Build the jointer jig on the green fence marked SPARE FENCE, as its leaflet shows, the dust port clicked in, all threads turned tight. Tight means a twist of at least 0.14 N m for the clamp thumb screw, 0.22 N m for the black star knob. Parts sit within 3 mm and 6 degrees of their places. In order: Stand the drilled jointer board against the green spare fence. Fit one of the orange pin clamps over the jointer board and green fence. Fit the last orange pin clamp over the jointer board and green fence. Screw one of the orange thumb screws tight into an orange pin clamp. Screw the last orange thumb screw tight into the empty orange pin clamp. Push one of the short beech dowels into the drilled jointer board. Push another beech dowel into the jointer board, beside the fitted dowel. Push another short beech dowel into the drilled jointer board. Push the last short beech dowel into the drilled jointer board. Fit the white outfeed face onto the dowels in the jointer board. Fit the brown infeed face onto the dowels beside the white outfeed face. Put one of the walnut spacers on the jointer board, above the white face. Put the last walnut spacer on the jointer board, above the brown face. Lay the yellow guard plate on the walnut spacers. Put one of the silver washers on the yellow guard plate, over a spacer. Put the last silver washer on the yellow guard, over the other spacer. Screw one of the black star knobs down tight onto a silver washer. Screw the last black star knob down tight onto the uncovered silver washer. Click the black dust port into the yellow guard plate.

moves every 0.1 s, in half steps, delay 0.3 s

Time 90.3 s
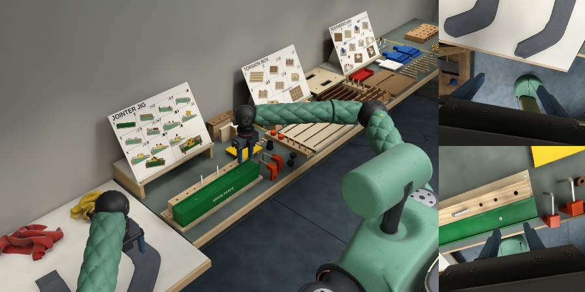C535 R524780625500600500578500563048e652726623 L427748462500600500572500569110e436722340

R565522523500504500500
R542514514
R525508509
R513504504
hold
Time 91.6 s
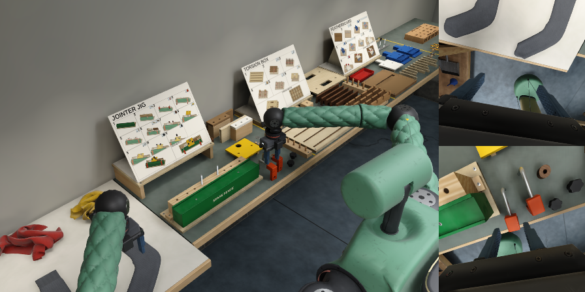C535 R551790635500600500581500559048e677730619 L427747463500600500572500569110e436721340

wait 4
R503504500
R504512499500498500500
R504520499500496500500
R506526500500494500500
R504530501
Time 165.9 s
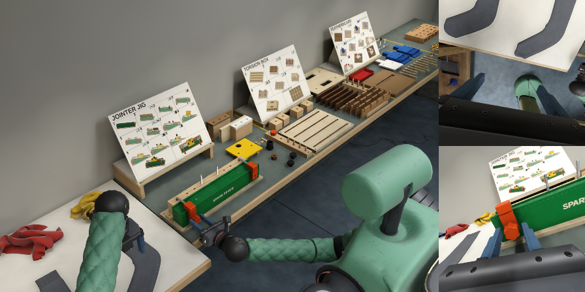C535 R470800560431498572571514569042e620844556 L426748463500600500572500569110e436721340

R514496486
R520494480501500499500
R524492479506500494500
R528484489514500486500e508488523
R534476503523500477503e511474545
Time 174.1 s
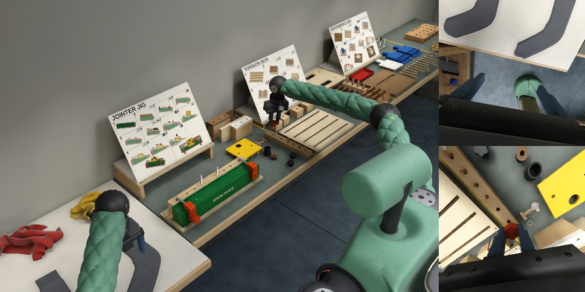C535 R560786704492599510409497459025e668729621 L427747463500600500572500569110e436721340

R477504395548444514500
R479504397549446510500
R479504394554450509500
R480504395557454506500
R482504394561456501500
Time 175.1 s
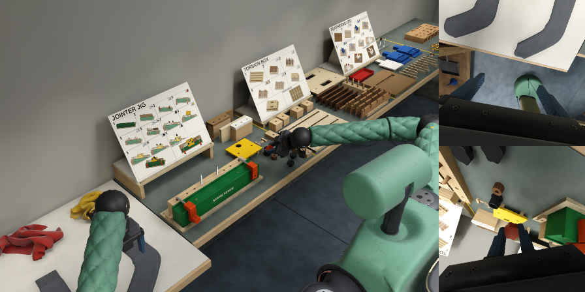C535 R549788649444557560474556422025e705737608 L427747463500600500572500569110e436721340

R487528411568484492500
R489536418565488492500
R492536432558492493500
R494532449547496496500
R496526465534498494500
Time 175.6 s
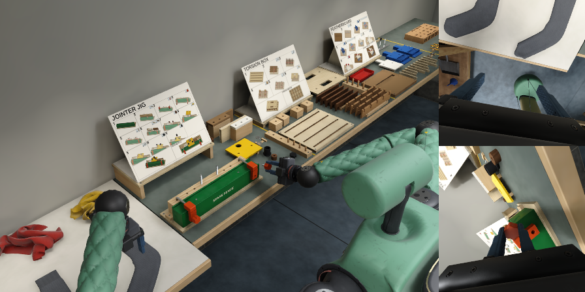C535 R545793623432520571494594468025e699747610 L427747463500600500572500569110e436721340

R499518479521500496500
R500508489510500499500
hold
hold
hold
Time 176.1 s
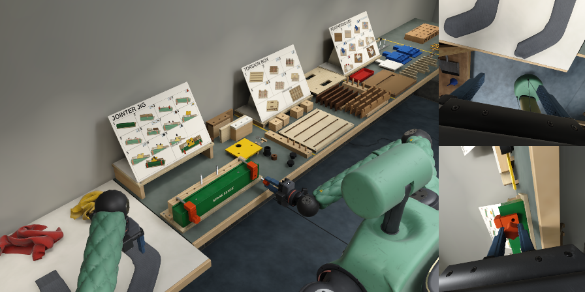C535 R543800612430499572499600501025e692755611 L427747463500600500572500569110e436721340

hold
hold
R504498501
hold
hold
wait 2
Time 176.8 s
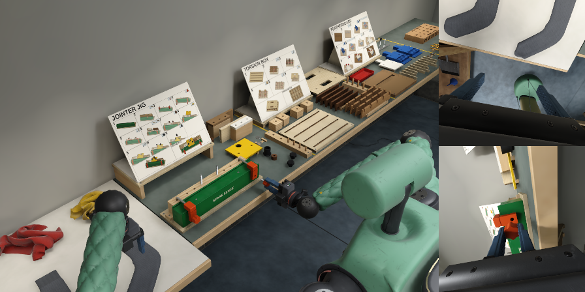C535 R543800612430499572499600501025e692755611 L427747463500600500572500569110e436721340

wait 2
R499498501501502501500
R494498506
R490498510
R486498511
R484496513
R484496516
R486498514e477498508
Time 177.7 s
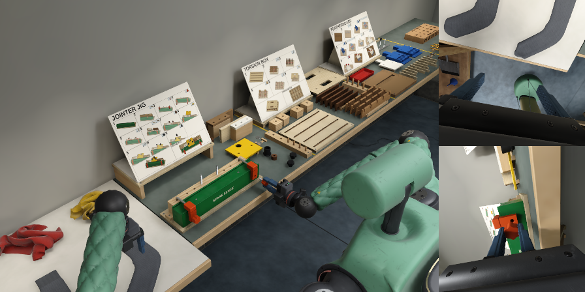C535 R540800614431498572499600502025e690755612 L427747463500600500572500569110e436721340

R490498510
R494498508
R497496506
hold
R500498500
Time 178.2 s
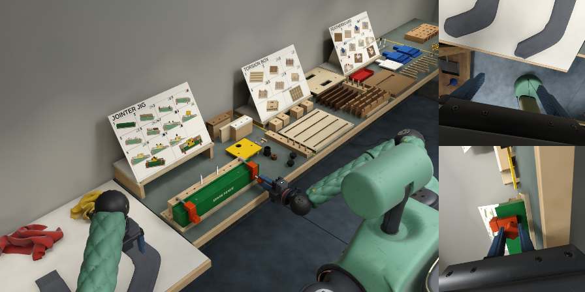C535 R537800618431498572499600502025e687755613 L426748463500600500572500569110e436721340

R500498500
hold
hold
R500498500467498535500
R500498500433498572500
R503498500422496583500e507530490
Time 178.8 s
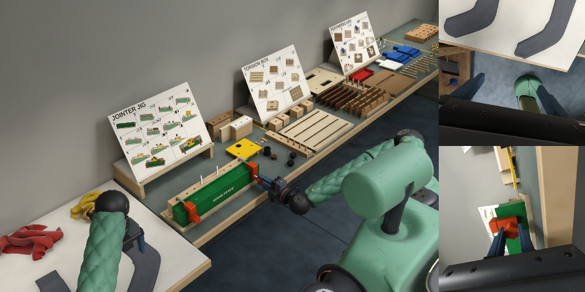C535 R536800618431498573499600502025e686755613 L427747463500600500572500569110e436721340

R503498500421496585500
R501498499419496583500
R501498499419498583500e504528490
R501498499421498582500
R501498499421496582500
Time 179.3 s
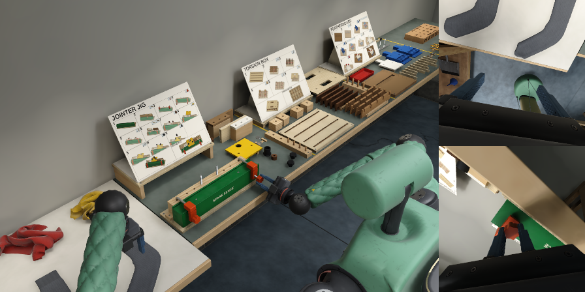C535 R536800619431498573442562447025e690763610 L427747463500600500572500569110e436721340

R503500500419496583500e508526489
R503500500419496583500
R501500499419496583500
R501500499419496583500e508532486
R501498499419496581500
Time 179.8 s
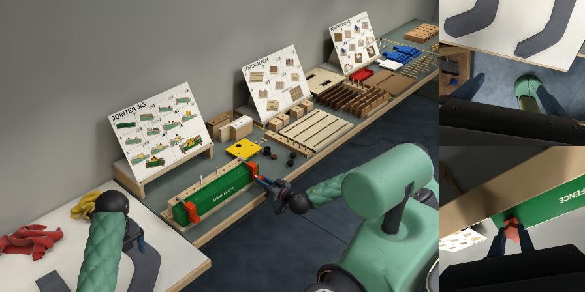C535 R536800619431498573434460437025e693770607 L427747463500600500572500569110e436721340

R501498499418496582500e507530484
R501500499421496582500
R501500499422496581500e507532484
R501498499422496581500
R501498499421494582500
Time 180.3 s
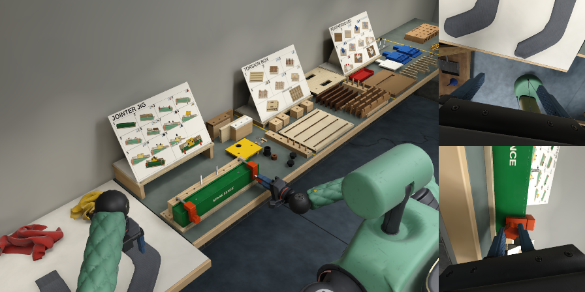C535 R536800619431498573498400495025e696779602 L427747463500600500572500569110e436721340

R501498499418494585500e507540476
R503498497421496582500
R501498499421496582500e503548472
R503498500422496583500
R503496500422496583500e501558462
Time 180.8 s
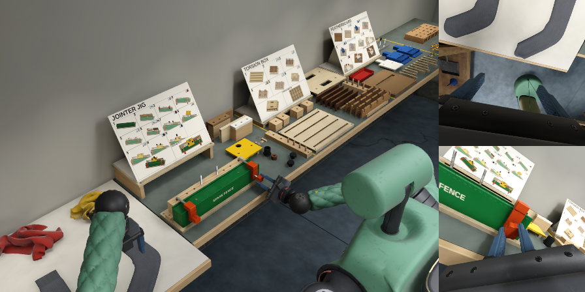C535 R536800619431498572563449559025e699790596 L427747463500600500572500569110e436721340

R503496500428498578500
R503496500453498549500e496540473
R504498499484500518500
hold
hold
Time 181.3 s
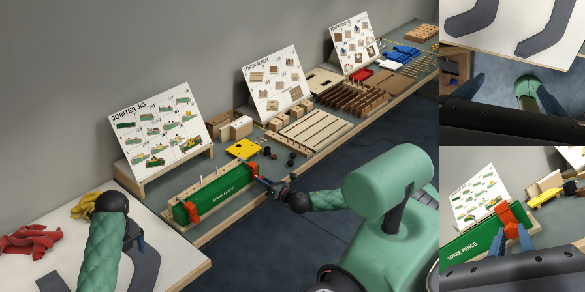C535 R536800619431498572563546562025e700803586 L427747463500600500572500569110e436721340

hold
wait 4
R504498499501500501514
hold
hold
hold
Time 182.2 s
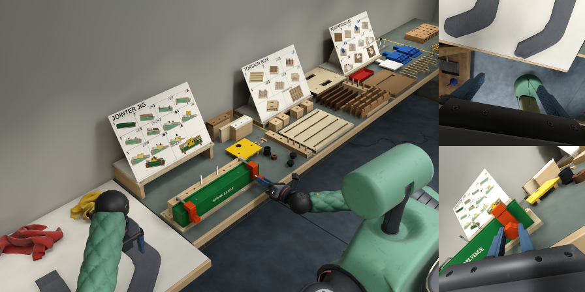C535 R536800619431498572561550561025e700803586 L427748463500600500572500569110e436721340

R503496500518500482500
R503496500550502448500e490458535
R500498500572502425500
R501498501579502418500e487446541
R503498500579502418500
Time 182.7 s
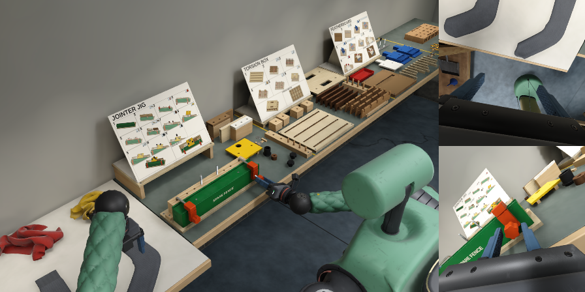C535 R536800619430497572566536566039e700798589 L427747463500600500572500569110e436721340

R503496500579502418500e484452533
R501498499578504417500
R503498500576504418500
R503498500579502418500e484464524
R503498500581502417500
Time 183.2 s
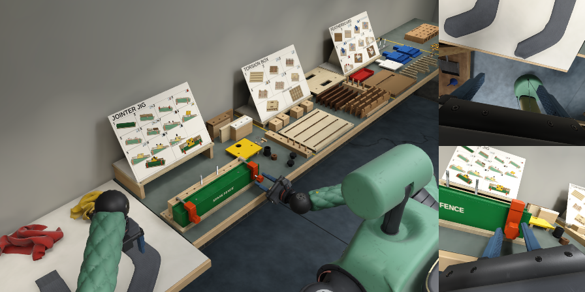C535 R536800619430498571555434552039e698784599 L427747463500600500572500569110e436721340

R503498500579502418500
R501498499578502417500e480470520
R501496499578502417500
R503496500581502417500
R503500500581502417500e480474517
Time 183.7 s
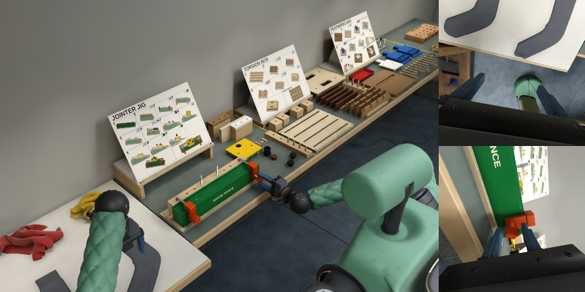C535 R536800619430499572485403483039e696775604 L427748463500600500572500569110e436721340

R503498500579502418500
R501496501581502417500
R501498499579502418500e479474516
R501498499581504417500
R503496500581504417500
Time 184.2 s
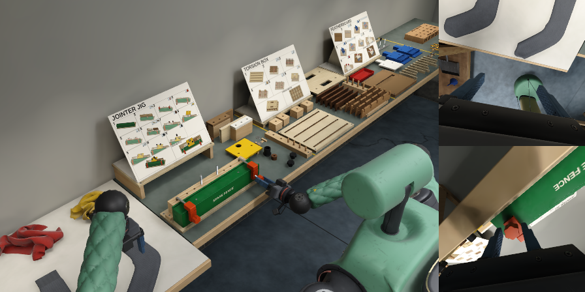C535 R536800619431499572430475433039e693767608 L427747463500600500572500569110e436721340

R503498500579502418500e480474514
R503496500579502418500
R501496499576502418500
R501498499579502415500e479474513
R503498500561502436500
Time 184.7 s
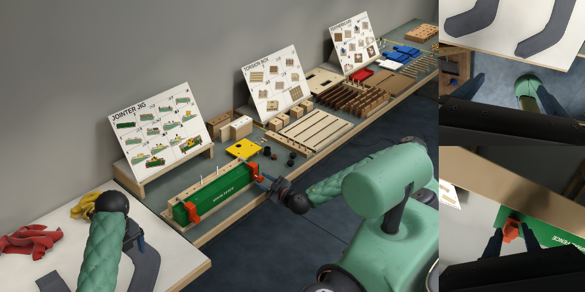C535 R536800619431497573450574456039e689759612 L427748463500600500572500569110e436721340

R501498501531502469500
R501498499506500494472
hold
hold
R503498500500500500500
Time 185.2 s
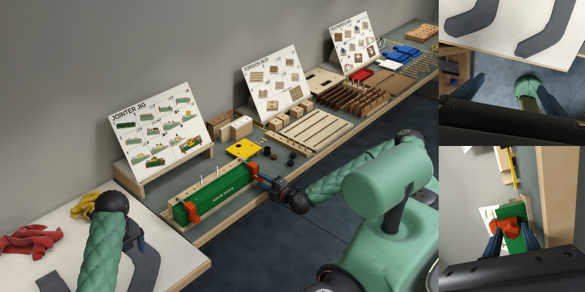C535 R536800619431497573498600503039e686755613 L427748463500600500572500569110e436721340

hold
hold
R503498500482500518500
R503498500450498552500
R503498500428498575500e504526493
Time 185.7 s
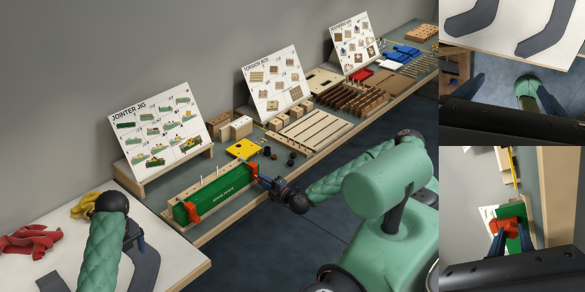C535 R536800619431497572498600502025e687755613 L427747463500600500572500569110e436721340

R503498500419498583500
R501498499421498582500
R503498500421498582500e504528490
R503498500421498582500
R503498500421498582500
